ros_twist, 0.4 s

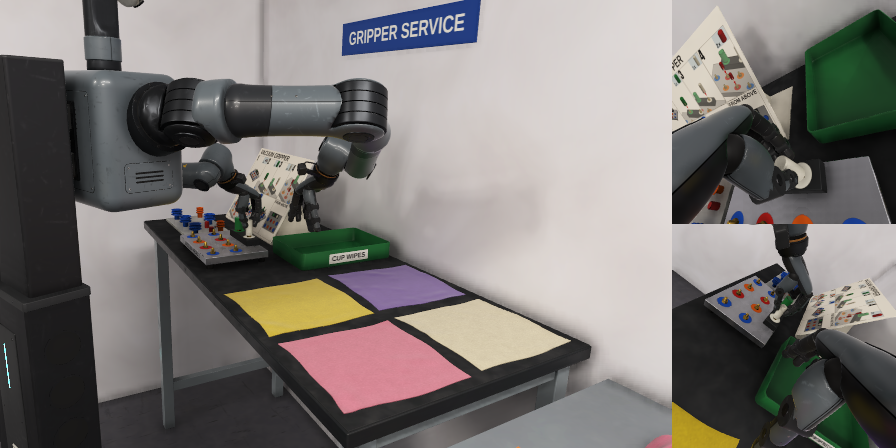R 488 -136 148, -1 1 -100, 34 94 1, 96, tips 17 -13 122, 29 106 123, 6 107 125, -18 107 121. L 516 107 97, 3 0 -100, -100 -9 -3, 12, tips 17 -32 123, 25 -61 125, 6 -60 124, -14 -43 57. Base. Camera -471 -973 452, 77 59 -24, 62 -79 4

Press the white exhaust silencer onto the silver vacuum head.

right_twist: {linear: {x: 0.000, y: 0.000, z: 0.000}, angular: {x: 0.00, y: 0.00, z: 0.00}}
right_gripper: {position: 0.096}
right_thumb: {thumb_x: 0.000, thumb_y: 0.000, thumb_z: 0.000}
right_index: {index_x: 0.000, index_y: 0.000, index_z: 0.000}
right_middle: {middle_x: 0.000, middle_y: 0.000, middle_z: 0.000}
right_ring: {ring_x: 0.000, ring_y: 0.000, ring_z: 0.000}
left_twist: {linear: {x: 0.001, y: 0.000, z: 0.000}, angular: {x: 0.00, y: 0.00, z: 0.00}}
left_gripper: {position: 0.020}
left_thumb: {thumb_x: 0.000, thumb_y: 0.012, thumb_z: 0.001}
left_index: {index_x: 0.000, index_y: -0.017, index_z: 0.001}
left_middle: {middle_x: 0.000, middle_y: -0.017, middle_z: 0.001}
left_ring: {ring_x: 0.000, ring_y: 0.001, ring_z: 0.005}
cmd_vel: {linear: {x: 0.000, y: 0.000}, angular: {z: 0.000}}
